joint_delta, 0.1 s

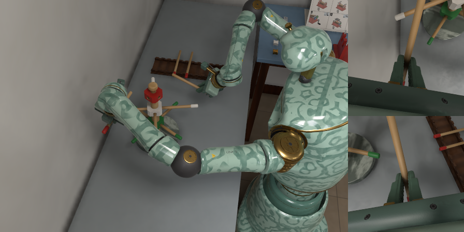R joints 128 12 -112 120 -147 101 68, 517 -42 168, 64 -12 -76, 13 -96 25, 11. L joints 117 44 -83 60 -115 104 -104, 689 339 286, 32 -23 -92, -95 -6 -31, 10. Torso joints 197. Base. Camera 136 915 1232, 30 -56 -77, -89 -46 -1

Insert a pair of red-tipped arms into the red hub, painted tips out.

R566470450513461473397489 L476544523574511442466490 B500500500
